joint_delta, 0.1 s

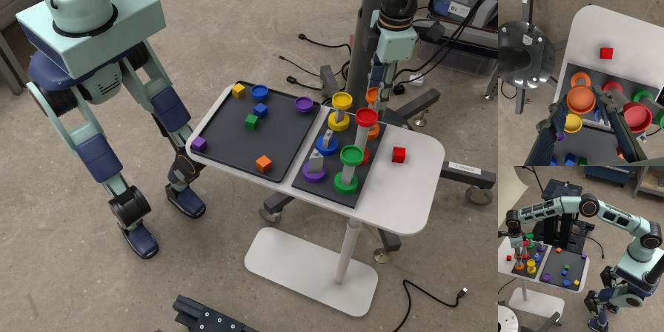R joints -22 67 24 48 -23 68 -9, 607 356 847, 0 0 -100, 77 -64 0, 45. Torso joints 342. Base. Camera 933 -329 1519, -46 40 -79, 71 70 -6

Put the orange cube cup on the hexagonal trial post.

R500500500500500500500514 B500500500
